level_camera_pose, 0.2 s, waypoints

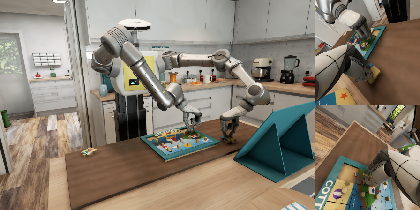R 171 362 921, 1 100 -1, 97 0 25, 0, tips 16 38 134, 17 61 136, 7 47 73, -11 45 64. L 330 362 840, 0 100 0, 99 0 -10, 0, tips 16 -38 134, 17 -61 136, 6 -48 75, -10 -44 66. Base. Camera 412, -1 24 97, 100 3 0
R543590480501600499597500525000t500500500i500500500m500500500r500500500 L583591460500600500599500490000t500500500i500500500m500500500r500500500 B500500500

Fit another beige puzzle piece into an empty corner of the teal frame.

R543590480500600499597500525000t502506499i501494498 L583589460500600500599500490000t500495499i501506498m500500498r500499499
